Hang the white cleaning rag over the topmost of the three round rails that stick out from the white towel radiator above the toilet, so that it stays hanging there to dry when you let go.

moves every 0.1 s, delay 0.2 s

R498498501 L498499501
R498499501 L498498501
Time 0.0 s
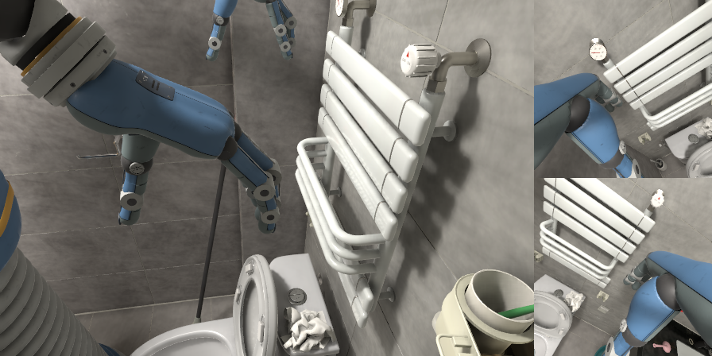C537 R475583344500600500599500515154t526483696i537667699m507668700r478668694e376461267 L490566468500600500401500485154t526517696i537333698m507332700r478331694e358450461

R498502501e508507504 Le508509501
R498507501e508512504 L498497501e506513502
R498512501e508518504 Le504517502
R498517501e508522503 Le502521502
R498520501e507526503 Le502524502
R498523501e507529503 Le501526502
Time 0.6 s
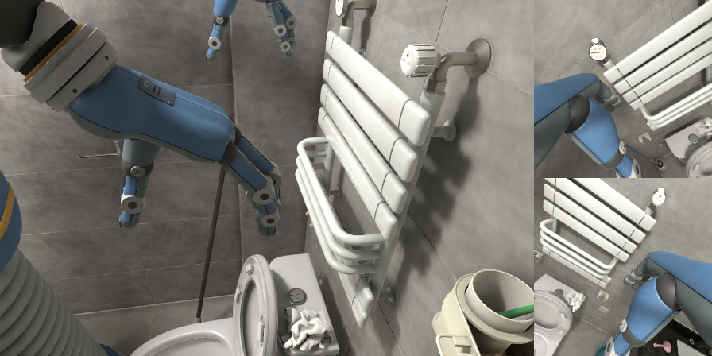C537 R475586344500600500599500515154t526483696i537667699m507668700r478668694e376464267 L490566468500600500401500485154t526517696i537333698m507332700r478331694e357452461

R498525501e507531504 Le501528503
R498526501e507531504 Le501529503
R499525501e507531504 Le501528503
R498523502e508529503 Le502527502
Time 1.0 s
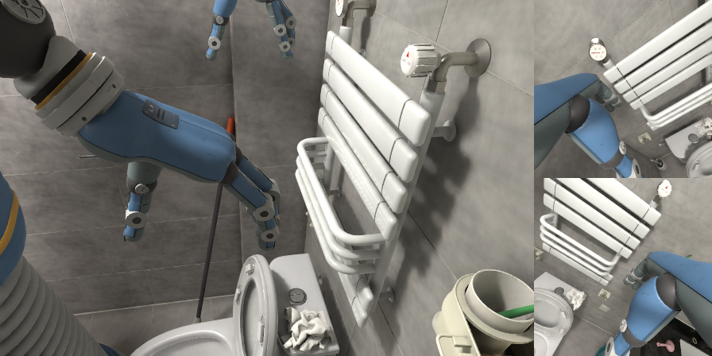C537 R475593344500600500599500515154t526483696i537667699m507668700r478668694e376472267 L490566468500600500401500485154t526517696i537333698m507332700r478331694e354458461

R498521502e508527503 L498499502e504525502
R498517502e508523503 Le505523502
R498513501e507518503 L498500502
R499508501e507513503
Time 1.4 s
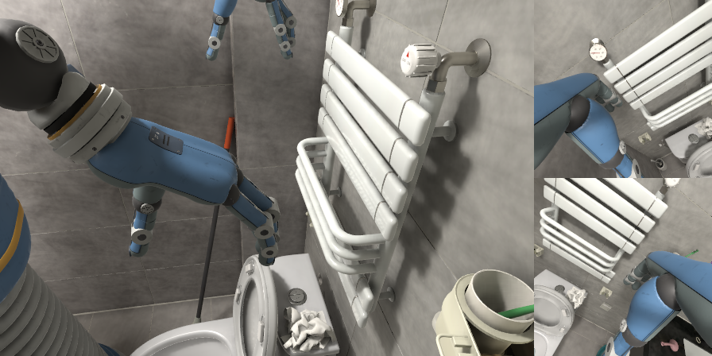C537 R475602344500600500599500515154t526483696i537667699m507668700r478668694e376479267 L490566468500600500401500485154t526517696i537333698m507332700r478331694e352465461

L498499501
hold
hold
R498499501
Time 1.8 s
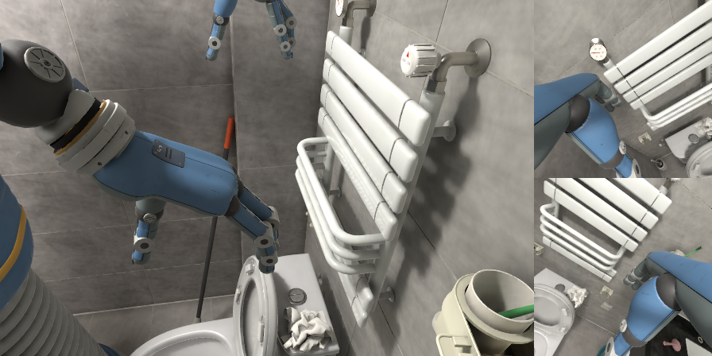C537 R475604344500600500599500515154t526483696i537667699m507668700r478668694e376482267 L490566468500600500401500485154t526517696i537333698m507332700r478331694e351467462

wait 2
R502512506500499499500t500508502i500492501m500492500r500492500
R506527511500497497500t500511502i500489501m500488500r500488500
R512546518501495496500t500511501i500487500m500488500r500488500e541523516
R515559523501493495500t500511500i500488500m500488500r500488500e551537513
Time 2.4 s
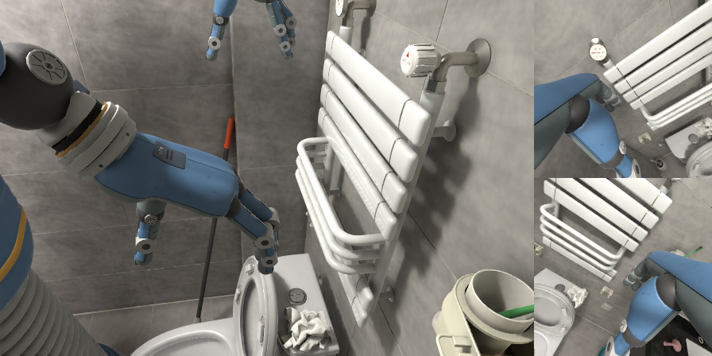C537 R476607345501600500599499516143t527490698i537658700m507660700r478660694e378482269 L490566468500600500401500485154t526517696i537333698m507332700r478331694e352467462

R517566526502493494500t500510500i500488500m500488500r500488500
R518570527502492494500t500510500i500488500m500488500r500488500
R518570527503492493500t500510500i500488500m500488500r500488500
R518569527503492493500t500510500i500488500m500488500r500488500
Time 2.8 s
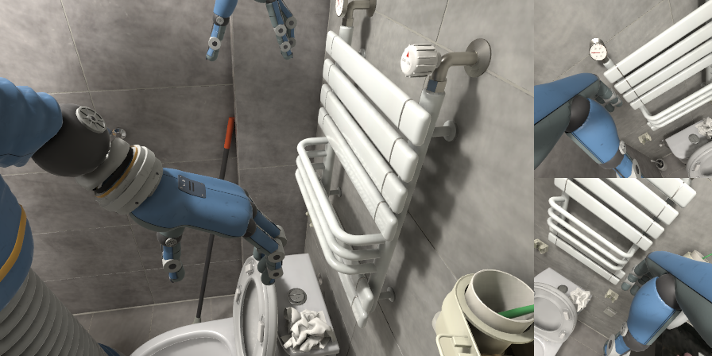C537 R482626352505600501597495523114t527504698i537642700m507644700r478645694e393493272 L490567468500600500401500485154t526517696i537333698m507332700r478331694e352467461

R518569526503493493500t500510500i500488500m500488500r500488500
R519569525503493494500t500509500i500488500m500488500r500488500
R520569525503494494500t500509500i500488500m500488500r500488500e542579505
R521569524503494495500t500509500i500488500m500488500r500488500e538578510
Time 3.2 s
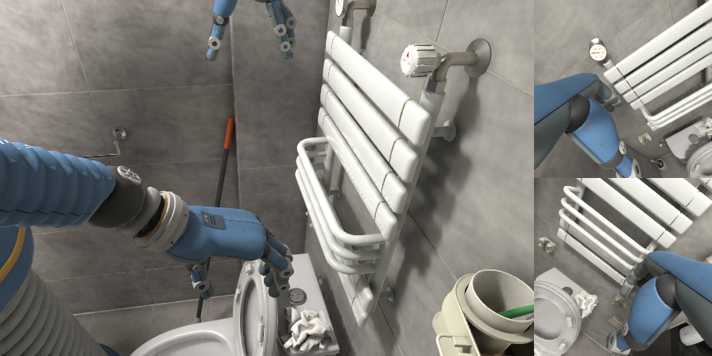C537 R489647360510599503595489530085t527516698i537626700m507629700r478629694e408514272 L490566468500600500401500485154t526517696i537333698m507332700r478331694e351467461

R523568524503494495500t500510500i500488500m500488500r500488500e533575512
R524567522502494495500t500510500i500488500m500488500r500488500e530575517
R526565521502495496500t500511500i500489500m500488500r500488500e526572520
R527564519502496497500t500511500i500495500m500495500r500495500e523570524
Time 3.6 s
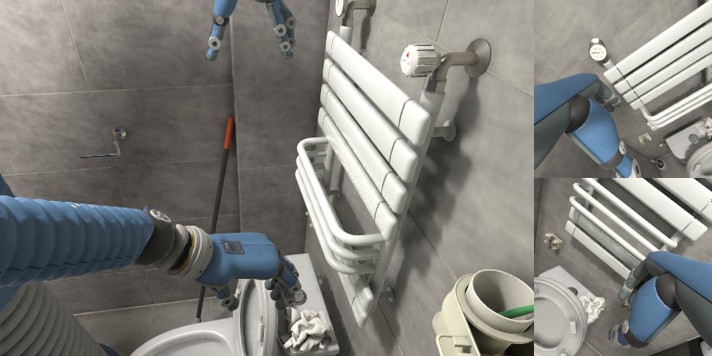C537 R497671368514599505592486537054t527530698i537608700m507611700r478611694e418534277 L490566468500600500401500485154t526517696i537333698m507332700r478331694e351467461

R529563518501497498500t500512500i500496500m500495500r500495500
R531561516501498499500t500507500i500499500m500499500
R533560515500499501500t500507498i500494499m500495499
R536558513499500501500t500504500i500499500m500498500
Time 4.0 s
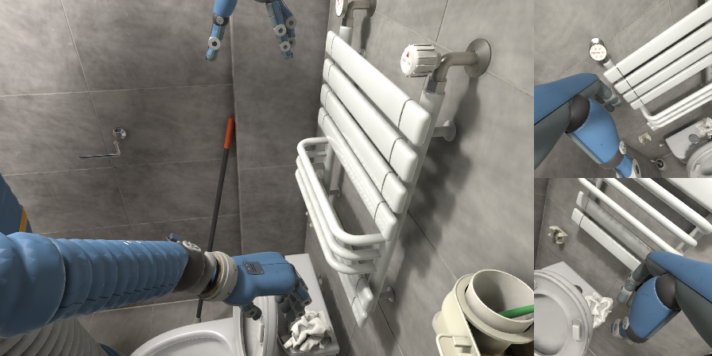C537 R505689373513599506590486540037t527542699i537603700m507605700r478605694e425552285 L490566468500600500401500485154t526517696i537333698m507332700r478331694e351467461

R536557512499500502500t500508498i500496499m500498499
R536554511499500502500t501518496i500492498m500496499e509553561
R530545510499501501500t499500500i500502500m500501500e505546558
R524534508t499494502i500505501m500501501
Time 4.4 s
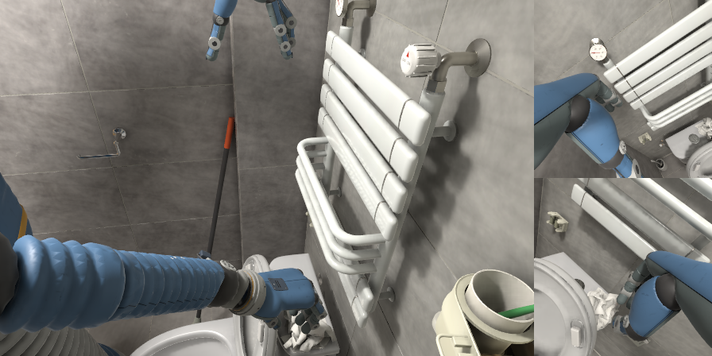C537 R516708377508600505591491541021t527553696i537598698m507601699r478604694e429566301 L490567468500600500401500485154t526517696i537333698m507332700r478331694e351467461

R514519506499501498500m500502501
R507508503
hold
hold
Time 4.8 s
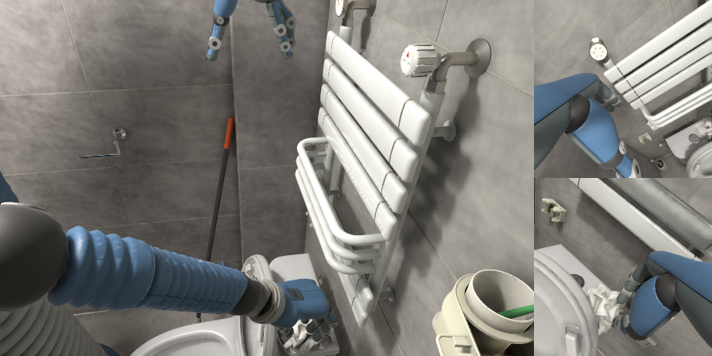C537 R522717379506600504591493541030t526547698i537602699m507603700r478604694e429573312 L490567469500600500401500485154t526517696i537333698m507332700r478331694e351466461

hold
hold
R498511499
R498522499500500501500
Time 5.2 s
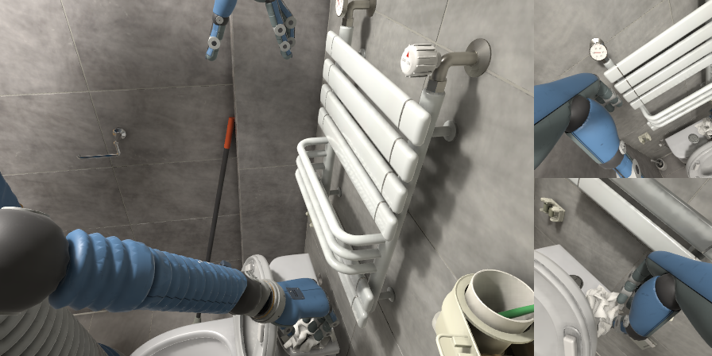C537 R523717379508600503591491541030t526547698i537602699m507603700r478604694e429574312 L490566468500600500401500485154t526517696i537333698m507332700r478331694e351466461

R497533498
R498537499499500501500
R498538499499500501500
R498538499
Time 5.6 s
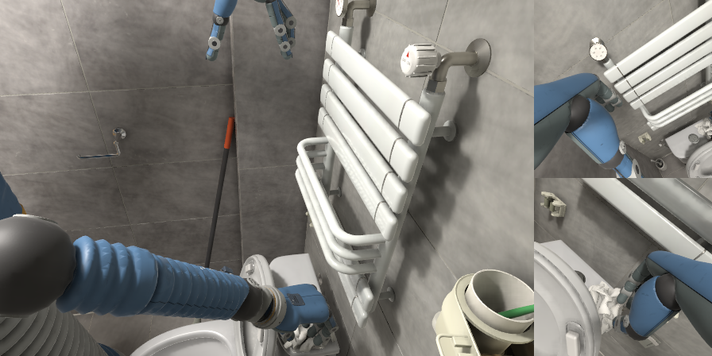C537 R523725379506600503591493541030t526547698i537602699m507603700r478604694e428581315 L490567468500600500401500485154t526517696i537333698m507332700r478331694e351466461

R497534499499500500500
R497528499499501500500
R497518499
hold
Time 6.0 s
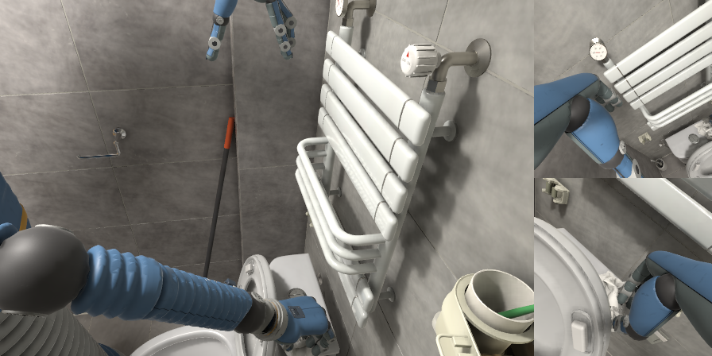C537 R523737378504600502591495542030t526547698i537602699m507603700r478604694e426592322 L490567468500600500401500485154t526517696i537333698m507332700r478331694e351466461

hold
hold
hold
hold
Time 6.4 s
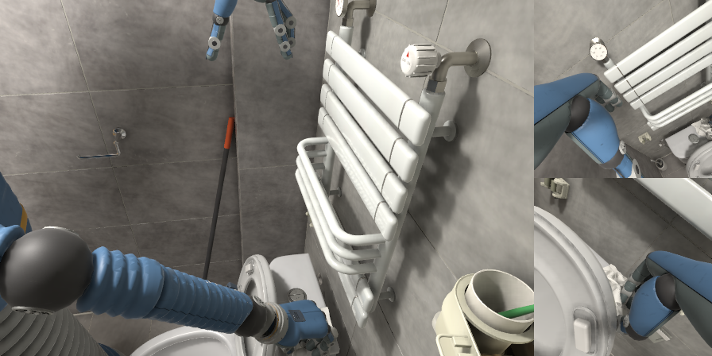C537 R523739379504600502591495541030t526547698i537602699m507603700r478604694e425595325 L490566469500600500401500485154t526517696i537333698m507332700r478331694e351466461

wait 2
R494498496
R492498495
R491497495
R492498496500500500500
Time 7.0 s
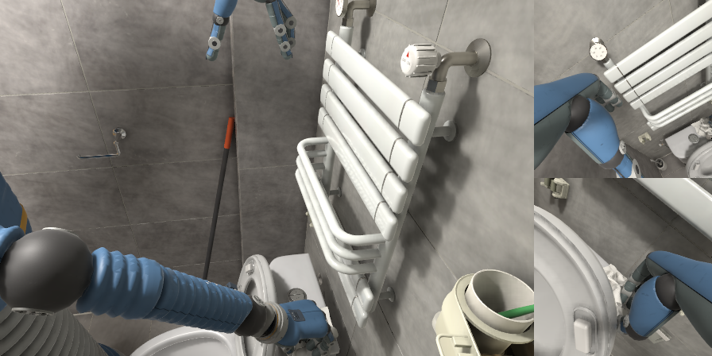C537 R523739379505600502591495541030t526547698i537602699m507603700r478604694e425595324 L490567469500600500401500485154t526517696i537333698m507332700r478331694e351466461

hold
R494499497
hold
hold
